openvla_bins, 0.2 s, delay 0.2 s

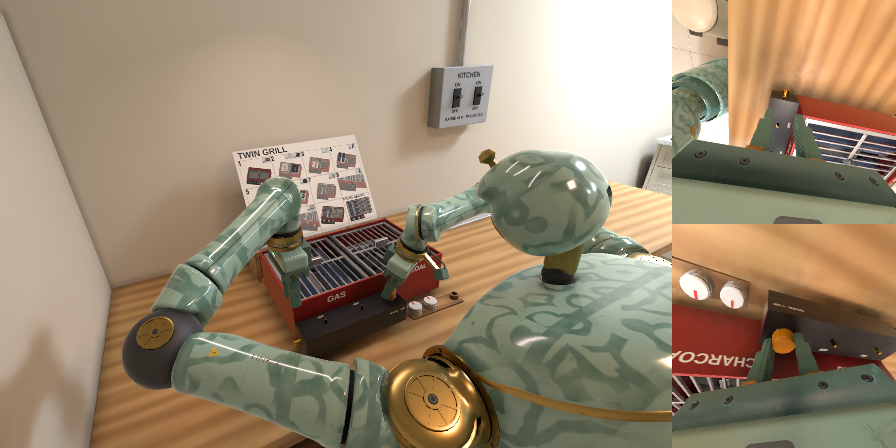R 131 160 831, -25 78 57, -54 38 -75, 28. L -89 147 697, 5 90 43, -44 -37 82, 28. Base. Camera 606, -4 -90 -43

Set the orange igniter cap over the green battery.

129 128 128 127 128 128 90 128 128 128 128 128 128 64 128 128 128
